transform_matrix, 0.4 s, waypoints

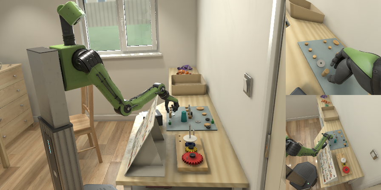R 622 -205 69, 3 9 -100, 96 -27 0, 30, tips 15 24 125, 24 70 125, 6 70 125, -10 40 67. Base. Camera -492 -1329 737, 58 75 -32, 77 -63 -6
matrix: 0.265 0.964 0.026 0.622 0.960 -0.266 0.086 -0.205 0.090 0.002 -0.996 0.069; gripper: 0.030; thumb: 0.015 0.024 0.125; index: 0.024 0.070 0.125; middle: 0.006 0.070 0.125; ring: -0.010 0.040 0.067
base: 0.000 0.000 0.000

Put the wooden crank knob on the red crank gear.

matrix: 0.222 0.975 0.017 0.625 0.971 -0.223 0.085 -0.191 0.087 -0.003 -0.996 0.042; thumb: 0.015 0.024 0.124
